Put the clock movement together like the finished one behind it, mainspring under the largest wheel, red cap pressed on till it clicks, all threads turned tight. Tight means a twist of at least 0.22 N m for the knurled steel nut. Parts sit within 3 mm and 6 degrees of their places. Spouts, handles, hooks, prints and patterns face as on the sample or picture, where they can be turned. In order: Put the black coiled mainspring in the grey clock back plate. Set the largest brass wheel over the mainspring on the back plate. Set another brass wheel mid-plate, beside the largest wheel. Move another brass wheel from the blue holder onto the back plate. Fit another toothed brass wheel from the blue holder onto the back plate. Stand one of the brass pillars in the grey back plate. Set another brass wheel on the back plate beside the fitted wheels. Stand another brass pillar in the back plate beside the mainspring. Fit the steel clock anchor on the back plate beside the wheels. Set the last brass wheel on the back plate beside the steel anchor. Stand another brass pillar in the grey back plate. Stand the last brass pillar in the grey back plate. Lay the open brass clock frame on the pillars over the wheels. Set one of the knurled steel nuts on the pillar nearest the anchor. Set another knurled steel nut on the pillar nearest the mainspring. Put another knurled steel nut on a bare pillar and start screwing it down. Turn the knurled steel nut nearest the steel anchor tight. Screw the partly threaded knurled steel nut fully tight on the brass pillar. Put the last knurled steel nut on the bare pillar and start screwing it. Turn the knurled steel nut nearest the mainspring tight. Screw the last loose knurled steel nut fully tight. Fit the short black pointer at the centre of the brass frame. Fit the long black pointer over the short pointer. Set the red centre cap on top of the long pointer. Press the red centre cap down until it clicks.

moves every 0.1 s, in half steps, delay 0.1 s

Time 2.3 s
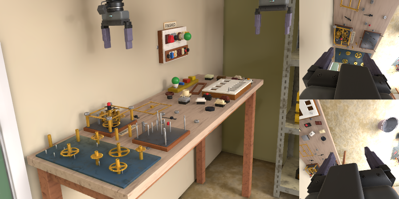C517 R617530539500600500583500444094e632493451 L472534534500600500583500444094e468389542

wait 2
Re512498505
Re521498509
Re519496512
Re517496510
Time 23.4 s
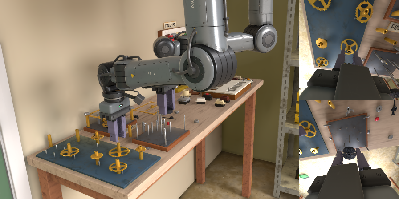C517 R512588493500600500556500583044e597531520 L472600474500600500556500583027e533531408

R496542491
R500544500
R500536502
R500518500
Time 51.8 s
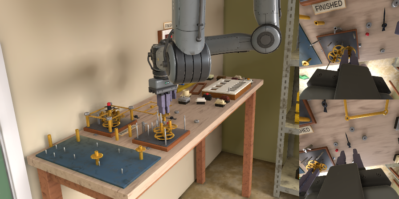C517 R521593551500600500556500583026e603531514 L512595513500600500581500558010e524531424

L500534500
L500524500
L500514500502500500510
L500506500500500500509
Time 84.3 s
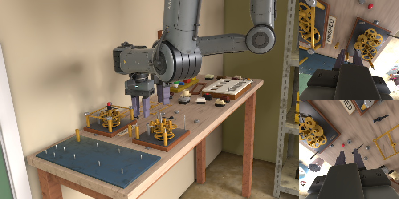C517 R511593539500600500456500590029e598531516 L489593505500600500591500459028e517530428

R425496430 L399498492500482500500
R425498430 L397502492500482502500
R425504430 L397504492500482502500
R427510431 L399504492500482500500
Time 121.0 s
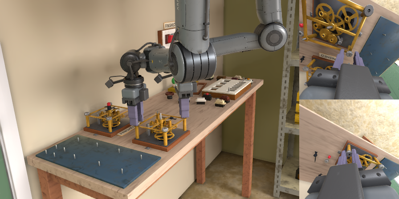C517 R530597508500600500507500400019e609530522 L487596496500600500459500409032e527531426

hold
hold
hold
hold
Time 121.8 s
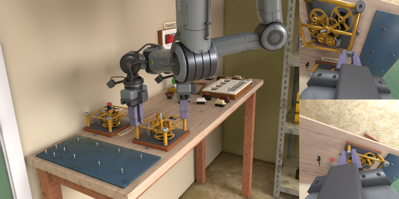C517 R530597508500600500482500402019e610530523 L487597496500600500437500422019e528530427

R498502500500620500500 L500500502500618500500
R498502500500620500500 L500500502500618500500
R498502500500620500500 L500500502500618500500
R498502500500620500500 L500500502500618500500
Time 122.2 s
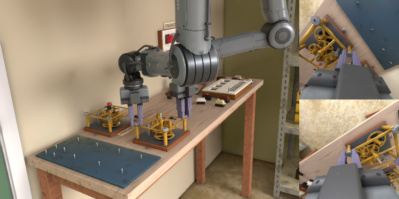C517 R530597508500600500412500452019e615529522 L487597495500600500400500500019e526531420

R498502500500620500500 L500500502500618500500
R498502500500620500500 L500500502502616500500
R498502500500620500500 L500500502502618500500
R498502500500620500500 L500500502500618500500
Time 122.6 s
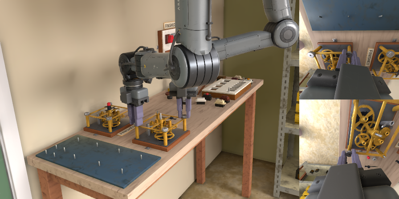C517 R530597508500600500408500539019e618528521 L486597496500600500438500578019e526531416

R498502500500620500500 L502500501500618500500
R498502500500620500500 L502500501500616500500
R498502500500620500500 L502500501500618500500
R498502500500620500500 L502500501500618500500
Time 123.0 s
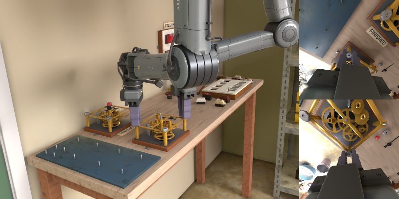C517 R530597508500600500483500599019e618528521 L486597496500600499533501594019e525531415

R498502500500620500500 L502500500502618500500
R498502500500620500500 L502500500502616500500
R498502500500620500500 L502500500500616500500
R498502500500618500500e470508480 L502500500500618500500
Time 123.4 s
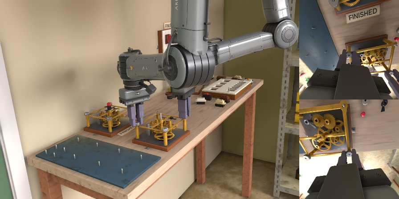C517 R530597508500600500558500581019e616528520 L487597496500600500590500544019e523531416

R498502500500620500500 L502500500500618500500
R496502501500620500500 L500500500498618500500e470496520
R498502500500620500500e474502471 L500500500498618500500
R498502500500620500500e487502482 L500500500498618500500
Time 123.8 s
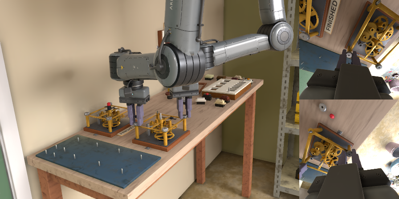C517 R530597508500600500600500495019e609530514 L487597496500600500585500447019e517531420

R498502500500620500500e494500491 L500500500498616500500e472496511
R498502500500620500500e497500495 L500500500500616500500e484498504
R498502500500620500500e500500498 L500500500500618500500e494500501
R498502500500620500500e499500494 L500500500500618500500e502502500
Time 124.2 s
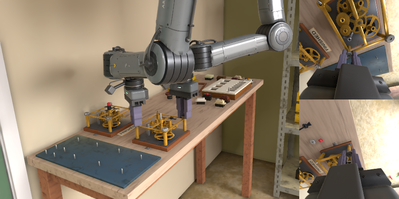C517 R530597508500600500567500426019e609530514 L487597496500600500523500403019e513530421

R498502500500620500500e498500492 L500500500500618500500e504502499
R498502500500620500500e501500494 L500500500500618500500e500500500
R498502500500612500500e497500488 L500500500500610500500e498500499
R498502500500570500500 L500500500500568500500
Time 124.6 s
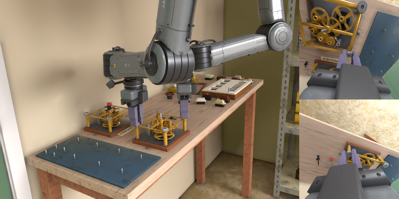C517 R530597508500600500484500401019e608530514 L487597496500600500439500421019e513530421

R498502500500526500500 L500500500500524500500
hold
hold
R498502500500500500510 L500500500500500500510
R498502500500500500509 L500500500500500500509
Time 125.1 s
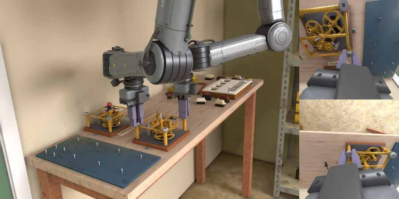C517 R530597508500600500464500407019e608530512 L487597496500600500424500435019e512530421

hold
hold
R500500498500472500500 L499500502500472500500
R500500500500426500500 L500500502500424500500
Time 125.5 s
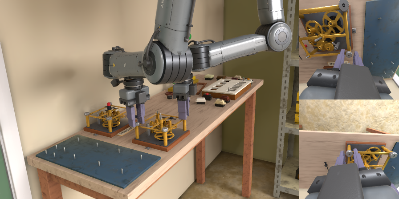C517 R530597508500600500464500407028e607530512 L487597496500600500424500435029e512530421

R502498501500394500500 L502500501500392500500
R502498500498384500500 L502500500500384500500
R500498498498382500500 L498500499500384502500
R500498498500382500500 L498498499500384502500
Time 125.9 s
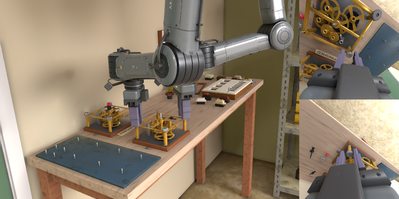C517 R530597508500600500533500406028e612529517 L487597496501600500485500401028e519531419

R500500500500384500500 L500500500500382500500
R500500502498384500500 L502500501500382500500
R500500500498384500500 L500500500500384500500
R500500500500382500500 L498500499500384502500
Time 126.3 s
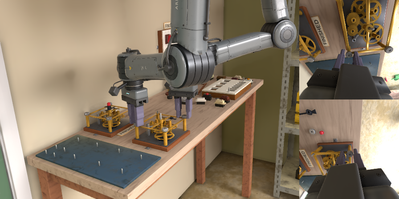C517 R530597508500600500594500467028e616528520 L487597496500600500568500427028e524531416

R500500500500382500500 L498500500500384502500
R500500500498384500500 L500500500500382500500
R500500498498384500500 L502500500500382500500
R500500498500382500500 L500500500500384500500
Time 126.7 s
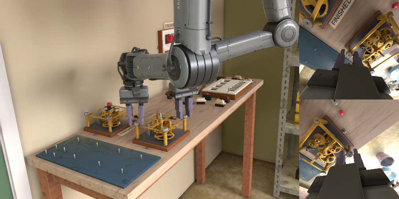C517 R530597508500600500585500553028e618528521 L487597496500600500600500507028e526531415

R500500500500382500500 L498500500500384500500
R500500500500384500500 L499500502500382500500
R500500498500384500500 L500500500500382500500
R500500500500382500500 L500500500500384500500
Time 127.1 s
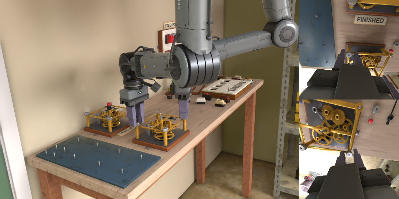C517 R530597508500600500511500599028e618528522 L487597496500600500557500582028e527531416

R500500500500382500500 L500500500500384500500
R500500500500384498500e473508500 L500500500500382500500
R498500500500384498500 L498500500500382500500e500500535
R498500500500382500500 L498500500500384500500
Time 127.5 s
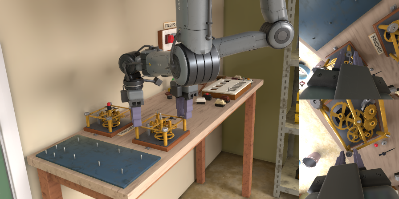C517 R530597508500600500429500571028e614529523 L487597496500600500471500596028e527531420

R502500500500382500500 L500500502500384500500
R502500500500384498500 L502500500498384500500e503494530
R500500498500384498500e483502504 L500500500498384499500e497498511
R498500499500384500500e501500498 L498500499500382500500e499500504
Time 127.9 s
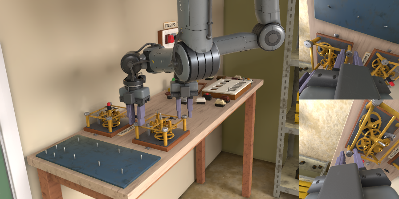C517 R530597508500600500402500478028e607530526 L487597496500600500404500527028e529530429

R502502500500384500500e501500498 L501500498500382500500e500500502
R502500501500382500500e500500498 L502500500500384500500e500500498
R498500500500382500500e502500500 L498500500500382500500e500498502
R500500498500382500500e500500500 L500500500500382500500e505498513
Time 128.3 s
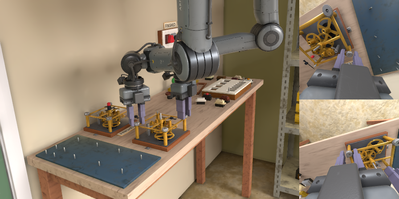C517 R530597508500600500446500416028e607530526 L487597496500600500413500451028e529530429

R502500500500408500472e498500500 L502500500500408500472
R500500502500456500500 L500500500500456500500
hold
hold
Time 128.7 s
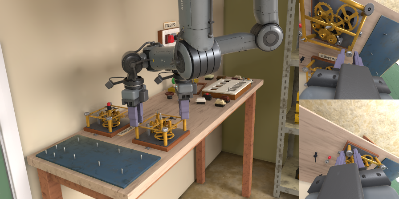C517 R530597508500600500507500400028e607530526 L487597496500600500460500409028e531530432

hold
R500500502500500500500
hold
hold
R500500500500528500500 L500500502500526500500
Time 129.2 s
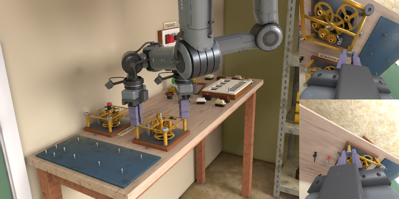C517 R530597508500600500507500400019e607530526 L487597496500600500459500409019e531530432

R500500500500574500500 L500502502500574500500
R500500500500606500500 L500502502500608500500
R500500500500616500500 L500502502500618500500
R500500500500618500500 L500502502500618500500
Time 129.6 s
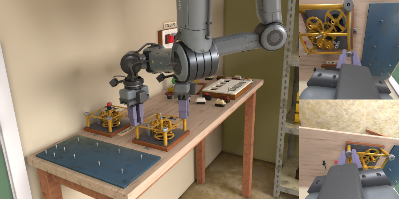C517 R530597508500600500461500408019e610530524 L487597496500600500422500437019e528530427

R500500500500620500500 L500502502500620500500
R500500498500620500500 L500502502500620500500
R500500498500618500500 L500502502500618500500
R498500499500618500500 L500502502500618500500
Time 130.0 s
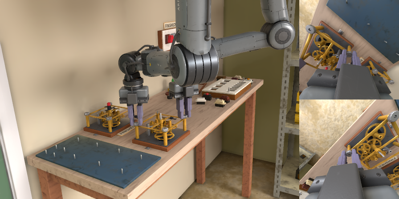C517 R530597508500600500404500474019e616529522 L487597496500600500402500522019e527531420

R498500499500618500500 L500502502500620500500
R498500499500618500500 L500502502500620500500
R498500499500620500500 L500502502500620500500
R496500499500620500500 L500502502500618500500
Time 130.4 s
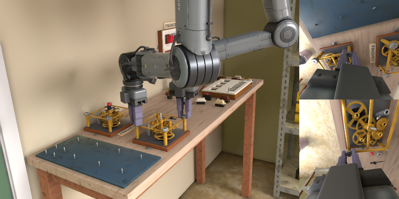C517 R530597508500600500419500558019e618528522 L487597496500600500456500590019e526531416

R496500499500618500500 L500502502500618500500
R496500499500618500500 L500502502500620500500
R496500499500618500500 L502502501500620500500
R496500501500618502500 L502502500500618500500
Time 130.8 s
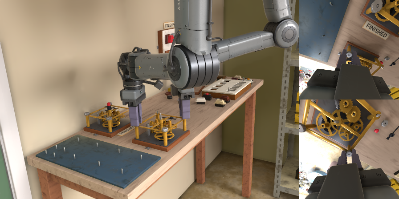C517 R530597508501600500495500600019e618528521 L487597496500600500543500590019e526531415

R494500501500620502500 L502502500500618500500e483498508
R494500501500620502500 L500502500500618500500
R495500503500618502500e475506481 L500502500500616500500
R497500503500620502500 L500502500500616500500
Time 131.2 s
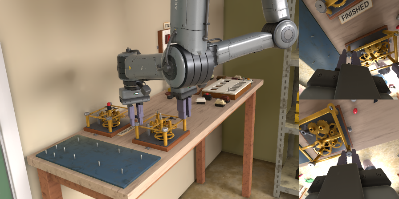C517 R530597507501600500582500558019e614529518 L487597496500600500599500511019e521531417

R497500503500620502500 L500502500500618500500
R497500503502618500500 L500502500500618500500
R497500503502618500500e481504482 L500502500500618500500
R499500502500620500500e493500489 L500502500500616500500e467494510
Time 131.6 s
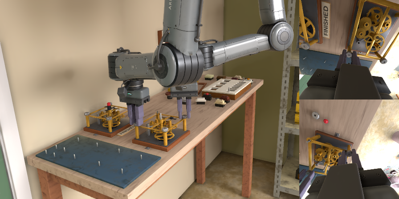C517 R530597507500600500596500473019e609530513 L487597496500600500571500429019e515530421

R499500502500620500500e498500499 L500502500500616500500e483498504
R499500502500618500500e499502504 L500502500500618500500e492500502
R500500502500618500500e499500504 L500502500500618500500e498500499
R500500502500618500500e498500500 L500502500500616500500e499500496
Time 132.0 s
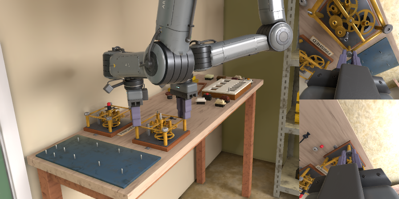C517 R530597508500600500548500412019e609530513 L487597496500600500500500400019e513530422

R500500502500618500500e495500497 L500502500500616500500e495498497
R500500500500592500500 L500502500500590500500e495498497
R500500500500544500500e493500496 L500502500500544500500
hold
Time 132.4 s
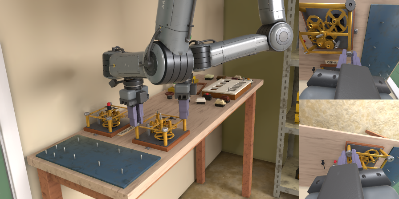C517 R530597508500600500469500405019e608530511 L487597496500600500428500431019e513530422

R500500500500500500500
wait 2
R500500500500500500510 L500502500500498500510
R500500500500500500509 L500502500500498500509
hold
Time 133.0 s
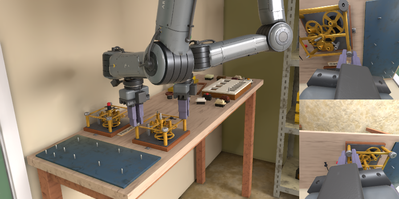C517 R530597508500600500464500407019e608530511 L487597496500600500424500435019e513530422

hold
hold
hold
R500500500500474500500 L499498502500472502500
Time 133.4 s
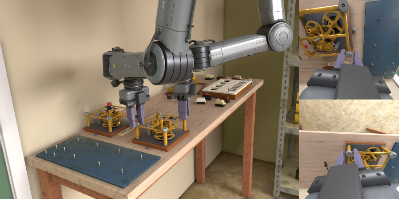C517 R530597508500600500464500407028e608530511 L487598495500600500424500435028e512530422

R500500500500426500500 L500498502500424502500
R500500502500392500500 L502500501500392500500
R502500500500382500500 L502500501502384500500
R500500500500384500500 L498500500500382500500
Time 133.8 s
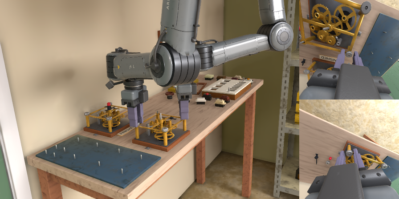C517 R530597508500600500512500401028e611530516 L487597496500600500463500407028e517531420

R500500498500384500500 L500500498500384500500
R500498500500384500500 L500498500500384502500
R502498500498384500500 L500500498500384502500
R500500500498382500500 L500500500500382500500
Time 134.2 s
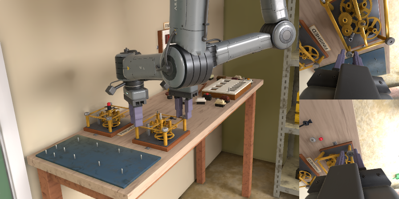C517 R530597508500600501585500447028e615529520 L487597496500600500550500413028e523531417

R500502500500382500500 L500500500500382500500
R500500500500384500500 L500500502500384500500
R500500500500384500500 L498500500500384500500
R500500498498384500500 L500500500500384500500
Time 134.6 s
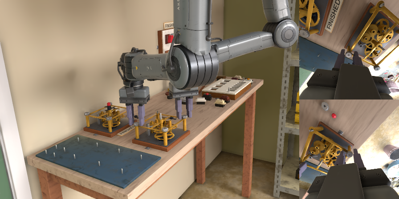C517 R530597508500600501594500533028e618528521 L487597496500600500599500485028e525531415

R500500500498384500500 L500500500500384500500
R500500498500382500500 L500500500500382500500
R500500500500382500500 L500500500500382500500
R500500502500382500500 L498500500500382500500
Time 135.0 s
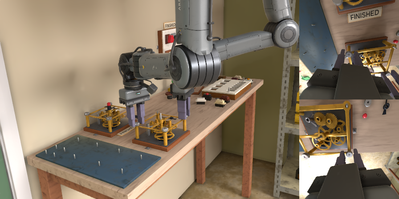C517 R530597508500600500522500598028e618528522 L487597496500600500565500576028e527531416

R500500498500384500500 L500500500500384500500
R500500498500384500500 L500500500498384500500
R498500500500384500500e472506505 L500500500498384500500
R498500500500384500500 L498500500500382500500e505496536
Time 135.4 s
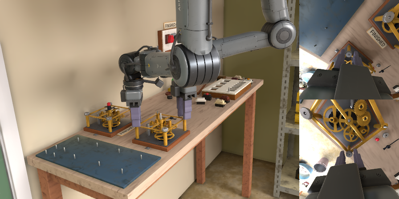C517 R530597508500600500447500585028e616529523 L487597496500600500493500600028e527531419

R500500500500382500500 L498500500500382500500
R502500500500382498500 L500500500500384500500
R500500500501384498500e471504507 L500500500500384500500e507496529
R498500500500384500500e485502506 L500500500498384500500e501498514
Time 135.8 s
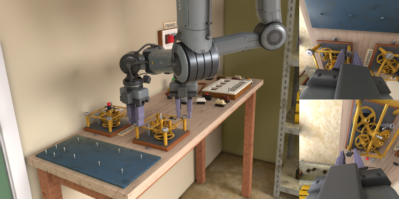C517 R530597508500600500401500511028e609530525 L487597496500600501418500557028e529530427

R502502500500382500500e496500501 L500500500498384500500e498500507
R502500500500382500500e500502498 L502500500500382500500e498500500
R500500500500382500500e501500496 L500500498500382500500e499500496
R500500500500382500500e500500498 L500500498500382500500e502500501
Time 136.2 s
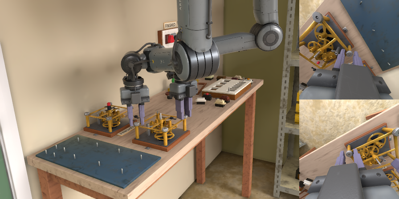C517 R530597508500600500429500430028e607530526 L487597496500600500404500472028e529530429

R500500500500382500500e498500500 L500500500500382500500e507498513
R500500500500408500472e500500500 L500502502500408500472
R500500500500458500500 L500500500500456500500
R500500500500490500500
